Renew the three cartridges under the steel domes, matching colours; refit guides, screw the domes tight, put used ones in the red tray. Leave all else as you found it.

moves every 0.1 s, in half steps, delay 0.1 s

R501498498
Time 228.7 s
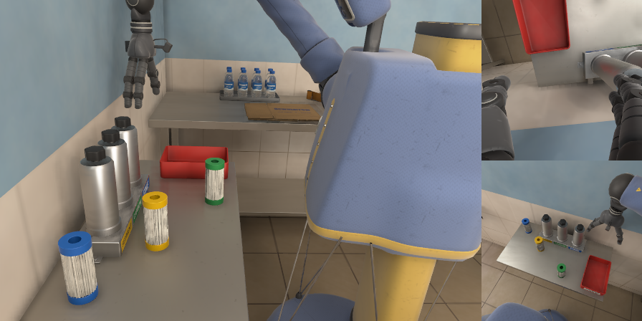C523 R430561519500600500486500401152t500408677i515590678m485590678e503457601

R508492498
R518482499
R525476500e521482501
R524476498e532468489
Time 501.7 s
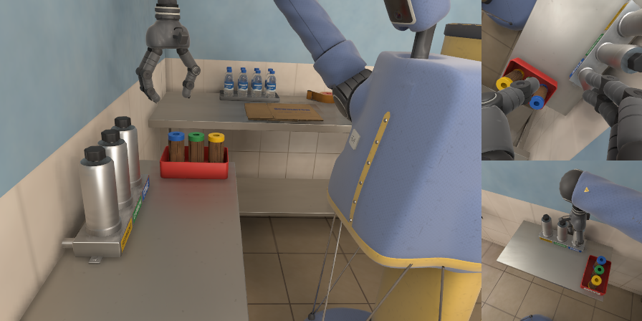C523 R455550484500600500417500444069t500454676i515545678m485545678e514453577

hold
hold
hold
R503498497
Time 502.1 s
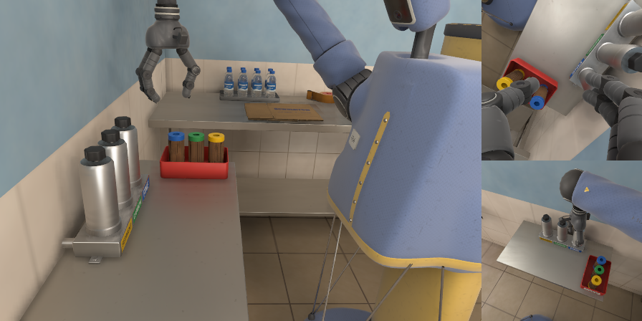C523 R455550484500600500417500444069t500454676i515545678m485545678e514453577

hold
hold
hold
hold
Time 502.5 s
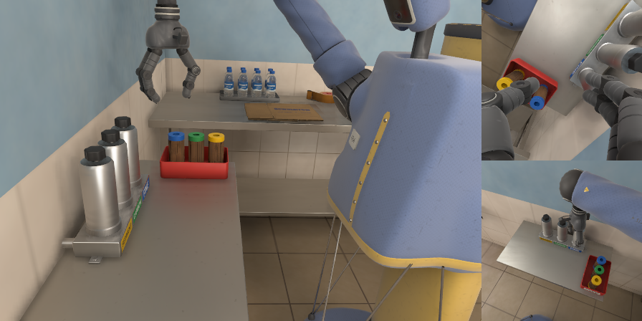C523 R455550484500600500417500444069t500454676i515545678m485545678e514453577

done
